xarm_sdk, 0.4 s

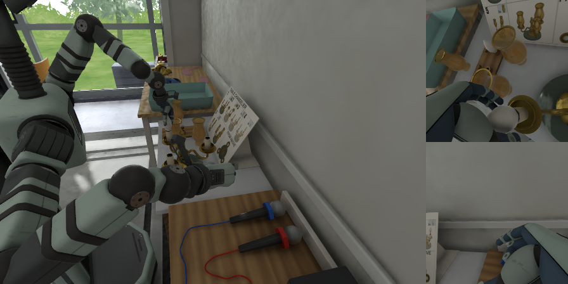R 458 -420 287, 41 72 -57, 87 -49 0, 47, tips 12 -1 104, 12 79 105, 5 37 62, -9 34 55. L 462 49 202, -22 -29 -93, -58 -72 37, 45, tips 12 -11 104, 20 -68 106, 5 -68 106, -8 -34 55. Base. Camera 229 -776 648, 42 72 -55, 87 -49 1
right.set_servo_cartesian([457.6, -419.7, 287.1, 179.5, -55.5, 60.9])
right.set_gripper_position(493)
right.move_thumb(12.4, -1.4, 104.3)
right.move_index(12.4, 79.4, 105.3)
right.move_middle(5.0, 36.5, 62.4)
right.move_ring(-8.6, 33.6, 55.2)
left.set_servo_cartesian([461.7, 48.7, 201.7, 158.4, -0.6, -38.7])
left.set_gripper_position(471)
left.move_thumb(12.5, -10.7, 104.5)
left.move_index(20.2, -68.2, 105.7)
left.move_middle(5.2, -67.7, 105.5)
left.move_ring(-8.4, -34.3, 54.9)
base.move(0.0, 0.0, 0.0)

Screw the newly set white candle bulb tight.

right.set_servo_cartesian([457.6, -419.4, 287.2, 179.5, -55.4, 61.0])
right.set_gripper_position(491)
right.move_thumb(12.4, -2.0, 104.4)
right.move_index(12.5, 79.5, 105.3)
right.move_middle(5.0, 36.7, 62.2)
left.set_servo_cartesian([460.6, 49.9, 201.5, 158.0, -0.5, 13.4])
left.set_gripper_position(472)
left.move_thumb(12.6, -10.8, 104.5)
left.move_index(20.2, -68.0, 105.6)
left.move_middle(5.2, -67.8, 105.5)
left.move_ring(-8.5, -34.2, 54.1)
base.move(0.2, 0.1, 0.0)
